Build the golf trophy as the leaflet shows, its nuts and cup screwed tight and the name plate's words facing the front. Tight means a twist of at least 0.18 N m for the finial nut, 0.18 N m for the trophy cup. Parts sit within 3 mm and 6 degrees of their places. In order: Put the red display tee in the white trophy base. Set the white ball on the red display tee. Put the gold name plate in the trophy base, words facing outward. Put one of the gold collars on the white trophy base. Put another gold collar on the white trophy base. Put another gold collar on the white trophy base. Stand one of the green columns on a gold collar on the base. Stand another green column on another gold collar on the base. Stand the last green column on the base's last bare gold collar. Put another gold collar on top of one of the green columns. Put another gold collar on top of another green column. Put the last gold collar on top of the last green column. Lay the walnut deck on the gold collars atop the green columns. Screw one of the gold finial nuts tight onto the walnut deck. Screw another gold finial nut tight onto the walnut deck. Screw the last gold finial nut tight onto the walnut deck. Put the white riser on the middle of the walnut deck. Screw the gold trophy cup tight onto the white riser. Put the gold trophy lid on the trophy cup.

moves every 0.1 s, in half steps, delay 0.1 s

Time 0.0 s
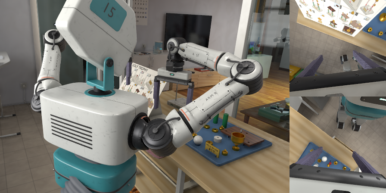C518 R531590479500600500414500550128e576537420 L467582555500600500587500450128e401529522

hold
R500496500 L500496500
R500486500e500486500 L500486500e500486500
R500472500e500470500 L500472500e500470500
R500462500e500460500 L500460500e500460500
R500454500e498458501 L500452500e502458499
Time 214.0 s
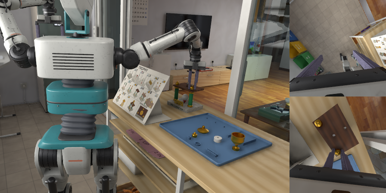C518 R580603613500600500600500492025e552511547 L358547628500600500599500510128e324494562

R499504498500608500500
R499504498500608500500
R499504498498608501500
R499504498498608501500
R499504498500608500500
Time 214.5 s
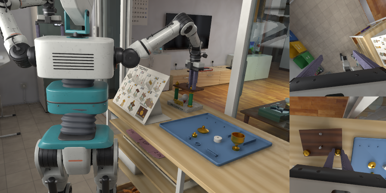C518 R580603612500600500534500406025e546504554 L358547628500600500599500510128e324494562

R499504498500606500500
R499504498500606500500
R499504498500608500500
R499504498500608500500
R497504500498606501500e478492527
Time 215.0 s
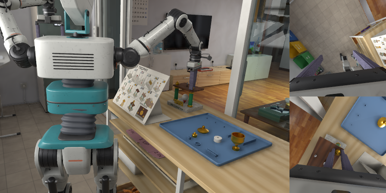C518 R580603612500600500437500422024e539499561 L358547628500600500599500510128e324494562

R497504500498606501500e490498513
R497504500500608500500
R497504500500608500500
R497504500498606501500
R497504500498598501500
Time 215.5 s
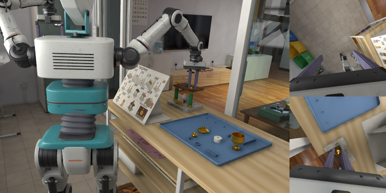C518 R580603612500600500400500504024e533497568 L358547628500600500599500510128e324494562

R498504501498562501500
hold
hold
hold
R498504501501500502510
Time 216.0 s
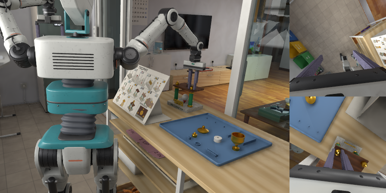C518 R580603612500600500419500558024e530497573 L358547628500600500599500510128e324494562

hold
hold
hold
R500502500500498500500
hold
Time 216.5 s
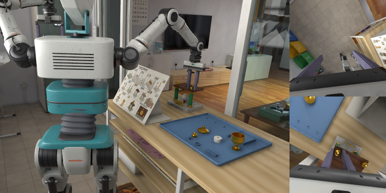C518 R580604612500600500419500559034e530497573 L358547628500600500599500510128e324494562

R500498500500474500500
R498500501500430500500
R500500500500402500500
R500500500500392500500
R500500500500392500500
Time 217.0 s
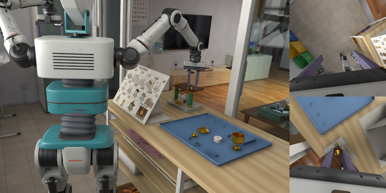C518 R580604612500600500400500506034e533497568 L358547628500600500599500510128e324494563

R500500500500392500500
R500500500500392500500
R500500500500392500500
R500500500500392500500
R500500500501392502500
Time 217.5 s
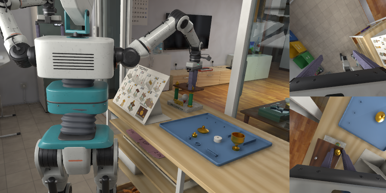C518 R580604612500600499445499416034e541500559 L358547628500600500599500510128e324494563

R500500500501392502500
R500500500502392499500
R500500500502392499500
R500500500500394500500
R503502500500394500500
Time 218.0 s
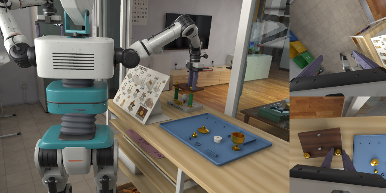C518 R580603612500600500536500407034e549506551 L358547628500600500599500510128e324494563

R500502500500392500500
R499500498500392500500
R500500500500392500500
R500500500500392500500
R500500500500392500500
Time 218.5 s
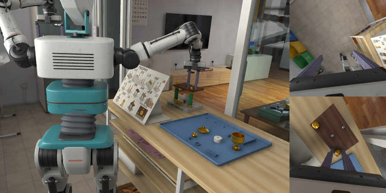C518 R580603612500600500600500494034e554514546 L358547628500600500599500510128e324494563

R498500501500392500500
R500500500500392500500
R500500500500392500500
R500500500500392500500
R500500500500392500500
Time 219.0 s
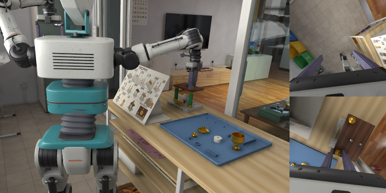C518 R580603613500600500556500583034e557520543 L358547628500600500599500510128e324494563

R499502498500392500500
R500500500500416500500
R500500500500460500500
hold
hold
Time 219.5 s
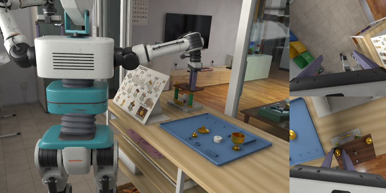C518 R580603612500600500489500599034e558524541 L358547628500600500599500510128e324494563

R500500500500500500483
hold
hold
hold
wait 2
R500500500500526500500
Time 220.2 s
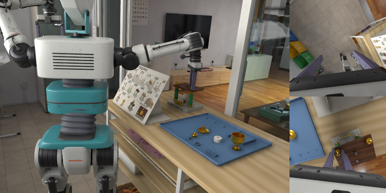C518 R580603612500600500489500599025e558524541 L358547628500600500599500510128e324494563

R500500500500570500500
R500502500498600501500
R500502500498608501500
R500502500500608500500e491476508
R500502500500608500500
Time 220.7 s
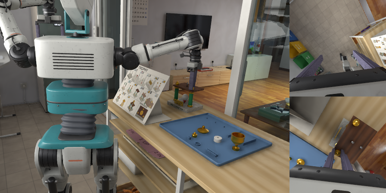C518 R580604613500600500561500579025e557522542 L358547628500600500599500510128e324494563

R500504497498608501500
R499504498498608501500
R499504498498608501500
R499504498498608501500
R499504498498608501500
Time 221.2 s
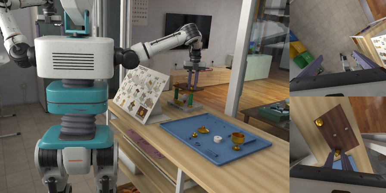C518 R580604613500600500599500487025e555515545 L358547628500600500599500510128e324494562

R499504498498610501500
R499504498498610501500e480470520
R499504498498608501500
R497504500498608501500
R497504500500608500500
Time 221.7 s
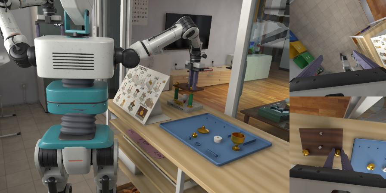C518 R580604613500600500538500407025e550508550 L358547628500600500599500510128e324494562

R497504500500608500500
R497504500498608501500
R497504500500608500500
R497504500500608500500
R497504500500608503500
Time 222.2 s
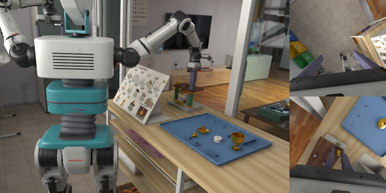C518 R580604612500600500439500421025e544502557 L358547628500600500599500510128e324494562

R498504501501608502500
R498504501500608500500
R498504501498608501500
R498504501498610501500
R498504501500610500500
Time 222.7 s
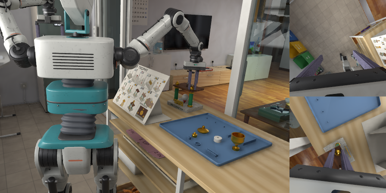C518 R580604612500600500401500513025e536498565 L358547628500600500599500510128e323494562

R498504501500582500500
R498504501498538501500
hold
hold
R500504503500500500510
hold
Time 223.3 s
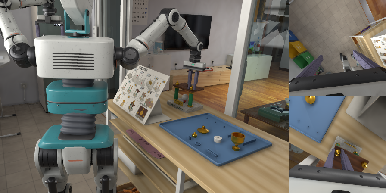C518 R580604612500600500419500558025e531497571 L358547628500600500599500510128e324494562

hold
hold
R500500500500490500500
R500498500500452500500
R500500500501412502500
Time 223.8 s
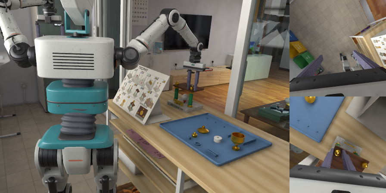C518 R580604613500600500417500557035e531497571 L358547628500600500599500510128e323494563

R502500499501394502500
R500498500500392500500
R500498500502392499500
R500500500502392499500
R500500500500392500500
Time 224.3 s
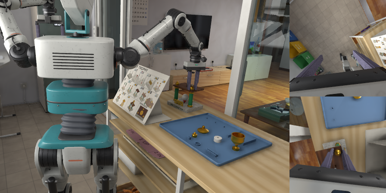C518 R580604612500600500406500465035e539499562 L358547628500600500599500510128e323494563

R500500500500392500500
R500500500500392500500
R500500500500392500500
R500498500502392499500
R500500500500392500500
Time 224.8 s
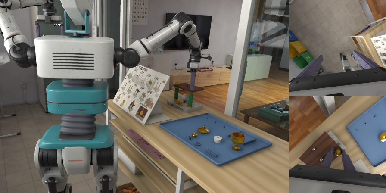C518 R580604612500600500484500401035e547504554 L358547628500600500599500510128e323494563

R498500501500392500500
R500500500500392500500
R500500500500392500500
R500500500500394500500
R500500500500392500500
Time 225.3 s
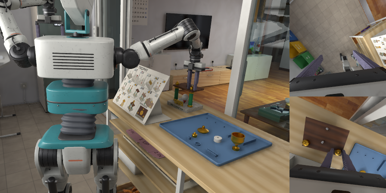C518 R580604612500600500570500429035e552511548 L358547628500600500599500510128e323494563

R500500500500392500500
R500500500501392502500
R500500500501392502500
R500500500500392500500
R500500500500392500500
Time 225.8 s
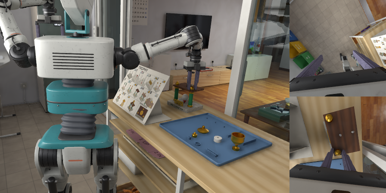C518 R580604612499600500594500535035e556518543 L358547628500600500599500510128e323494563

R499500498500392500500
R500500500500392500500
R500500500500392500500
R500498500502400499500
R499500498500438500500
